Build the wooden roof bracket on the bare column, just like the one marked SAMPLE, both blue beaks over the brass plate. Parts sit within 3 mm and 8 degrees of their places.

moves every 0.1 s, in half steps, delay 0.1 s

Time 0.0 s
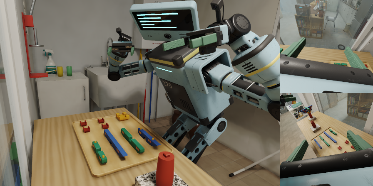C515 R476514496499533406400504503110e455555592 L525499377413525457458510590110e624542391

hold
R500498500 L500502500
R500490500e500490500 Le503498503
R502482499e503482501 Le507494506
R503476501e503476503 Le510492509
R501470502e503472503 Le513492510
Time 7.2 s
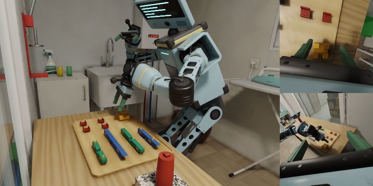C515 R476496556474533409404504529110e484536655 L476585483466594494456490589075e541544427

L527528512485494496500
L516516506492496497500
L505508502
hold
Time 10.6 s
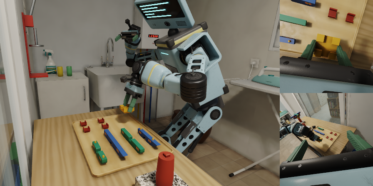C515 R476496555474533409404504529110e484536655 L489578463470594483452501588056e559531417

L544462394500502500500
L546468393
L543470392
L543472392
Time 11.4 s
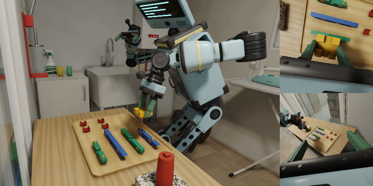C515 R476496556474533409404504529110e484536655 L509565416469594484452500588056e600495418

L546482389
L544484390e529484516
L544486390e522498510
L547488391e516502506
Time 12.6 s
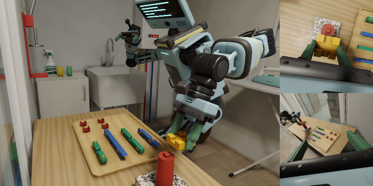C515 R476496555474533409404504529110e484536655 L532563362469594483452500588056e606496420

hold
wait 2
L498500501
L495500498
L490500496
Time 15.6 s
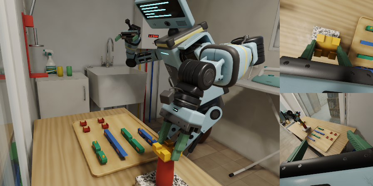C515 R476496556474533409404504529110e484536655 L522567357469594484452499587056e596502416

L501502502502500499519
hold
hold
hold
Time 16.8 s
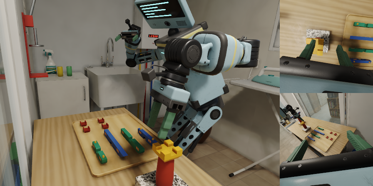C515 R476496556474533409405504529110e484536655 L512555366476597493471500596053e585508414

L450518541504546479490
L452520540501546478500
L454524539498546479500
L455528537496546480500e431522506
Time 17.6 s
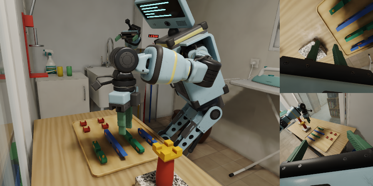C515 R476496555474533409405504529110e484536655 L491565382508600497541500591037e555522416

L458538529488546481500
L458538529487546484500
L459540526485546485500
L458542524486544487500
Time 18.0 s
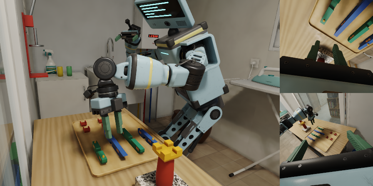C515 R476496555474533409404504529110e484536655 L482574389518597483570500571037e544526420

L458542524486538488500
L461544525488530492500
L466542523491520495500
L475532517
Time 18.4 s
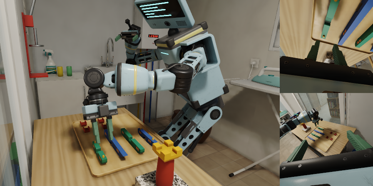C515 R476496556474533409404504529110e484536655 L473583394519593468586499550037e537531425

L485518511
L493508505
hold
hold
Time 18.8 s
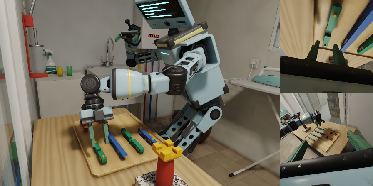C515 R476496555474533409404504529110e484536655 L470587396519592467587499549037e535532426

L500516500501502502500
L502530499
L502532499
L500528500
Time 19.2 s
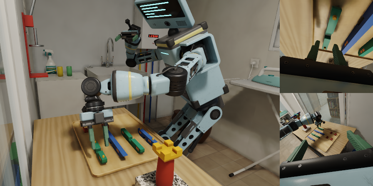C515 R476496555474533409404504529110e484536655 L470591396518593467588500548037e536533427

L500524500
L500520500
L500512500
hold
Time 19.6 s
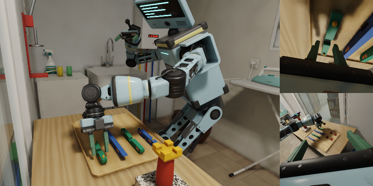C515 R476496555474533409404504529110e484536655 L470596396518593467588500548037e535535427

L500500500
L500500500501500502463
hold
hold
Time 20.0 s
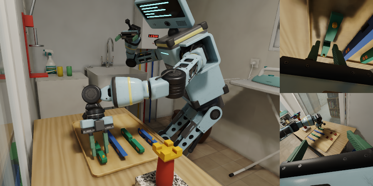C515 R476496556474533409404504529110e484536655 L470596396518593467588500548021e535535427

hold
hold
hold
L500482500
L502458499
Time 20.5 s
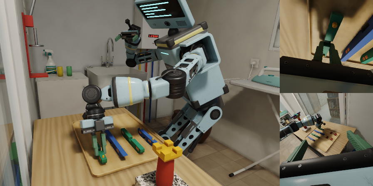C515 R476496555474533409404504529110e484536655 L470595396518593467588500548017e536535427

L509432492
L521414482
L537404469499500498500
L552404458
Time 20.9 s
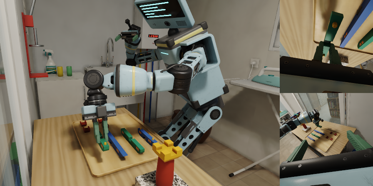C515 R476496556474533409404504529110e484536655 L475577392518593467588500548017e541527422

L563410449
L572420443
L576430439
L582438437
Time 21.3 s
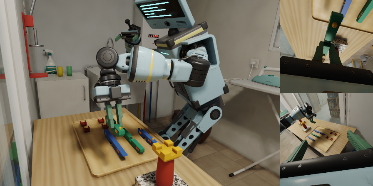C515 R476496555474533409404504529110e484536655 L490559380518593467588500548017e554519416

L585448433497498499500
L588460430
L591476428
L588492430
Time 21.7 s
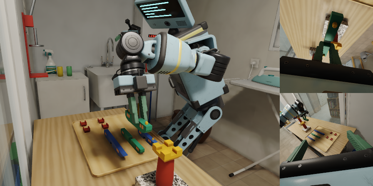C515 R476496556474533409404504529110e484536655 L510550365518592466587500548017e569514413

L574508440
L558518453
L539520470
L523518483
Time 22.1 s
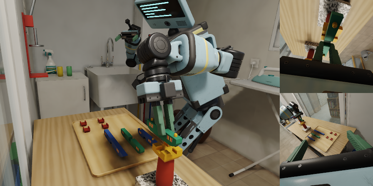C515 R476496555474533409404504529110e484536655 L523553354518592466587500549017e578512413

L511512491
hold
L500500500
L500500500
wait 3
L501504502
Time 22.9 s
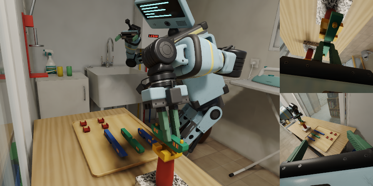C515 R476496555474533409404504529110e484536655 L525555353518592466587500549017e579512413

L502508504503500501500
L503510503
L503512501
L500512500
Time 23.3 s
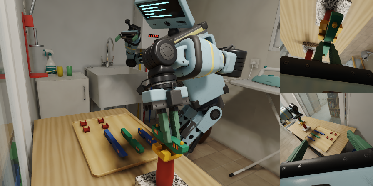C515 R476496555474533409404504529110e484536655 L525557354518593467587500549017e580512413

L500510500
L500510500
L500510500
L500512500
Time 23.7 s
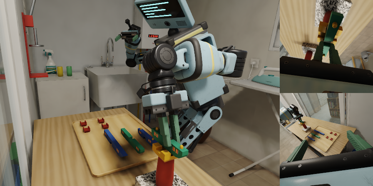C515 R476496555474533409404504529110e484536655 L525559354518593467587500549017e580512413

L500510500501502502500
L500506500
L501502502500500500500
hold
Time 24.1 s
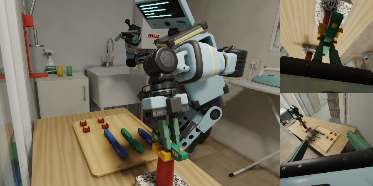C515 R476496556474533409404504529110e484536655 L525561354517593467588501548017e580512413

L500500500
hold
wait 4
L500500500500500500519
hold
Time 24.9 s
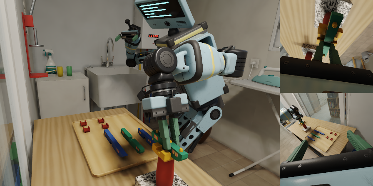C515 R476496555474533409404504529110e484536655 L525561354517593467588501548021e580512413

hold
hold
hold
L500488500
L500470500
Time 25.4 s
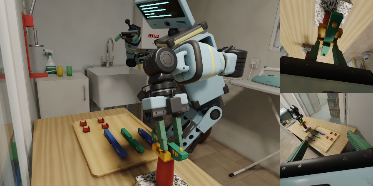C515 R476496555474533409404504529110e484536655 L525560354517593467588501548036e580512413

L498454520503500501500
L493448551508500503500
L490460583515500509500
L487484608523500512500
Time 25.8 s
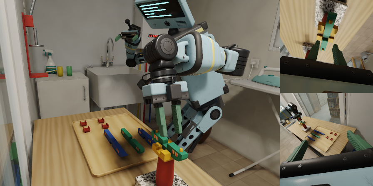C515 R476496555474533409404504529110e484536655 L524551361515595471588501548036e584509413

L486510621530500513500
L485528622533500516500
L484544620533500516500
L485554617533500516500e531494506
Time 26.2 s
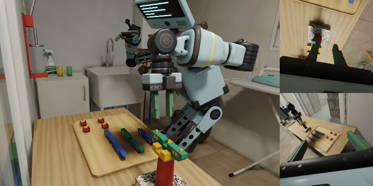C515 R476496555474533409404504529110e484536655 L521553387504600491588501548036e592505415

L487564612533500516500
L486570606533500516500
L488578599532500514500
L489580592532500514500
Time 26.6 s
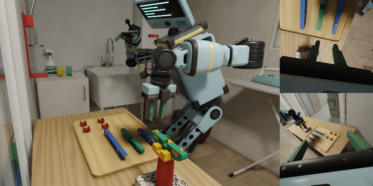C515 R476496556474533409404504529110e484536655 L517567411492599514588500547036e597505416

L492574577525500513500
L493564560517500510500
L495550544
L497534528
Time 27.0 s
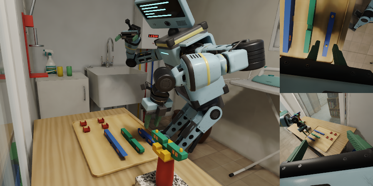C515 R476496555474533409404504529110e484536655 L515583426484594529588500547036e596506416

L499520513501500502500
L501508506
hold
hold
